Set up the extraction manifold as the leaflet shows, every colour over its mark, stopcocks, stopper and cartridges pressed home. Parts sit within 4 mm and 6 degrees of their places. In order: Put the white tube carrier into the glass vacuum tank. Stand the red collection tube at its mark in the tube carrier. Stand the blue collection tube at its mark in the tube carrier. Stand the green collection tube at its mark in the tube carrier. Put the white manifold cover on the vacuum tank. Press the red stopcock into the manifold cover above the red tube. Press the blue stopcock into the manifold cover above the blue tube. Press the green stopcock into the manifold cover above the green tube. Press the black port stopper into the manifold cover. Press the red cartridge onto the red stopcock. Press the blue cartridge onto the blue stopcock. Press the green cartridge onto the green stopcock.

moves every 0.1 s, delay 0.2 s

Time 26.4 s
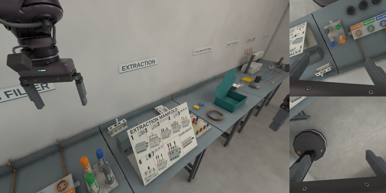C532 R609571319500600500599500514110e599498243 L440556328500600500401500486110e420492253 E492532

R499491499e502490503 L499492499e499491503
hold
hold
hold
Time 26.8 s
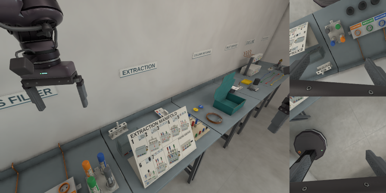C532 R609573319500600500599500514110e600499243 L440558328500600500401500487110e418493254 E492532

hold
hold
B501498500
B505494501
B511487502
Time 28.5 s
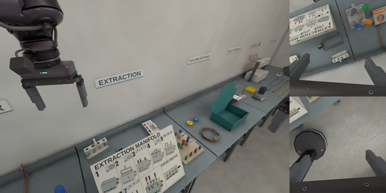C532 R609572319500600500599500514110e603499246 L440558328500600500401500486110e421492257 E492532

B539453506
B535457506
B532461505
B528466504
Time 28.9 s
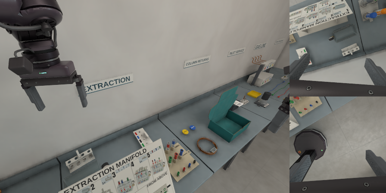C532 R609573319500600500599500514110e602499244 L439558328500600500401500486110e420492255 E492532

B524472504
B518478503
B513485502
B507491501
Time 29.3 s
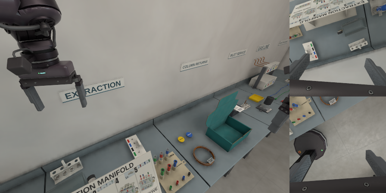C532 R609573318500600500599500514110e600499242 L439558327500600500401500486110e418492253 E492532

hold
hold
hold
hold
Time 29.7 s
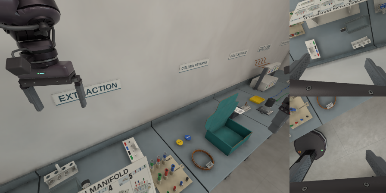C532 R609572318500600500599500514110e600499241 L439558327500600500401500486110e417492252 E492532

hold
L501500501
E513506
E540518
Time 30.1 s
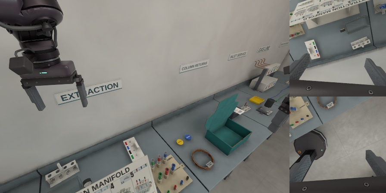C532 R609572319500600500599500514110e600499243 L440558328500600500401500487110e419492254 E492532

E574533
E603546
E619553
E618552
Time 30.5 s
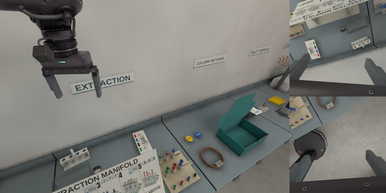C537 R625570296500600500600500493110e601497223 L461556338500600500400500506110e425491270 E503537

E600544
E568530
hold
R497498499
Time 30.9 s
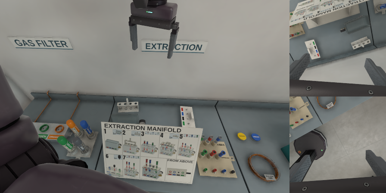C550 R641566231500600500585500447110e586493178 L516552346500600500415500553110e453486302 E531550

hold
hold
hold
hold
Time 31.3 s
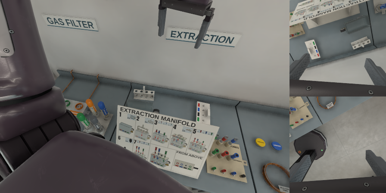C552 R641566220500600500580500441110e581492172 L525551345500600500420500559110e459486306 E536552

L498500500500500500460
L497502500500500500460
L495505499500499500460e497500501
L489513499500498500500e489503506
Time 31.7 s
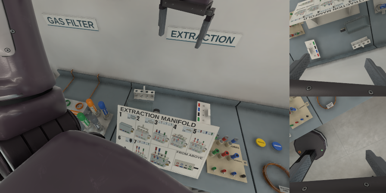C552 R641566220500600500580500441110e581492172 L525551345500600500420500559110e458486307 E536552

L483523500500497500460e480509514
L476535501500495499460e473515520
L471543501500492499460e468519522
L468548500500490500474e468525524
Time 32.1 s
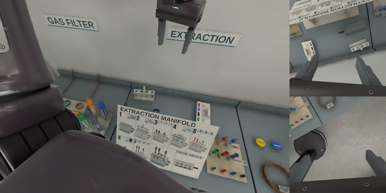C552 R641566220500600500580500441110e581492172 L519562345500600500417500555058e449489312 E536552

L468549499500489500500
L468550499500489500500e470534524
L468550500500489500500e472536522
L469550500500488500500e474536518
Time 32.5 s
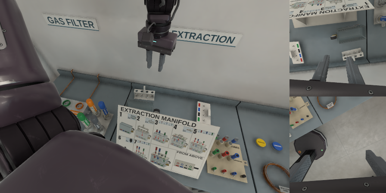C552 R641565220500600500580500441110e581492172 L506584345500600500409500541032e435502322 E536552

L471551499500488500500e477538515
L476552499500490500500e484535513
L483550500500492500500e490534513
L490541499501494500500e495532512
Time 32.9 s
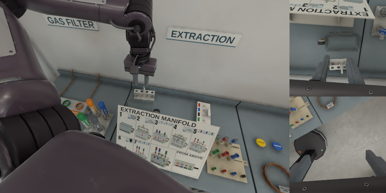C552 R641565220500600500580500441110e582492172 L494607345500600499403500524032e424519329 E536552

L495532499501496500500e499523509
L498518499500498500500e502514506
L499507499
L499502499
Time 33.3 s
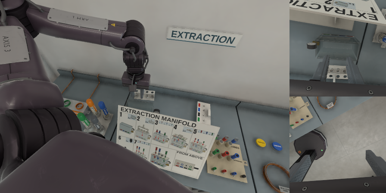C552 R641566220500600500580500441110e582492172 L491622345500600500402500518032e422530333 E536552

hold
hold
hold
hold
hold
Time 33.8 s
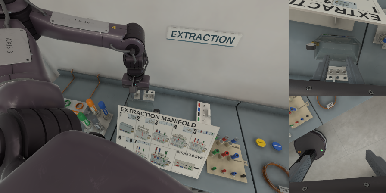C552 R641566220500600500580500441110e582492172 L491623345500600500402500518032e422530333 E536552

L498499499
L498499498
hold
hold
hold
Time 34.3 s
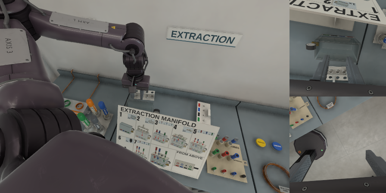C552 R641566220500600500580500441110e582492172 L491623345500600500402500518032e422530333 E536552

L499500502
L500502506
L502507515
L504512527500499500500e513508509
L506518539e518513512
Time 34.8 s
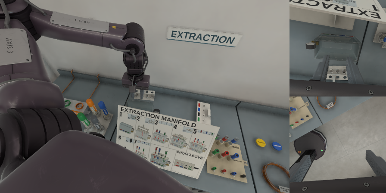C552 R641566220500600500580500441110e582492172 L491624348500600500402500518032e424531334 E536552

L507522548500499500500e525514514
L508523554501498500500e528514514
L508524554e533516514
L508526552501499499500e536522513
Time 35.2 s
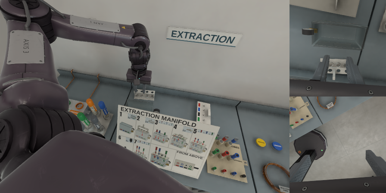C552 R641565220500600500580500441110e581492172 L495632366499600499401500516032e433536339 E536552

L508527547501499499500e539525511
L505528534e535521507
L503526520e524518504
L501517509501499500500e513518503
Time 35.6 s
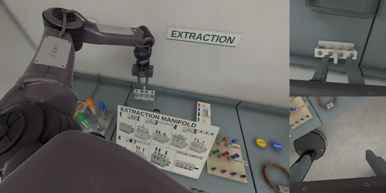C552 R641566220500600500580500441110e581492171 L498644388500600499401500514032e448546343 E536552

L500508502
hold
hold
L499499499
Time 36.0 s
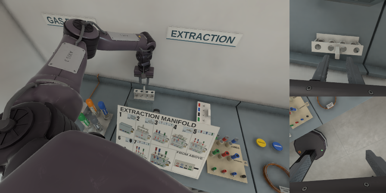C552 R641565220500600500580500441110e581492171 L499651392500600500401500513032e451550344 E536552

hold
L499500499
L500503499
L500508499500501499500
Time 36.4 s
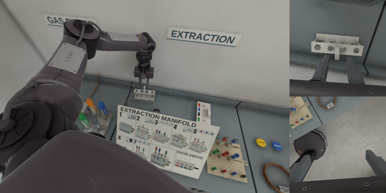C552 R641565220500600500580500441110e581492171 L499651392500600500401500513032e451550344 E536552

L500512499
L499515499
L499517499
L499515499
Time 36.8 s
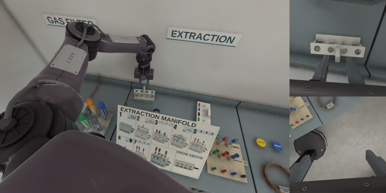C552 R641565220500600500580500441110e581492171 L499656392500600500401500514032e452553344 E536552

L500509499
hold
hold
hold
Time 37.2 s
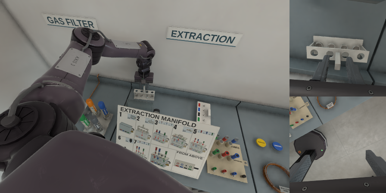C552 R641565220500600500580500441110e581492171 L499661392500600500401500514032e454556344 E536552

hold
L499499499500500500468
hold
hold
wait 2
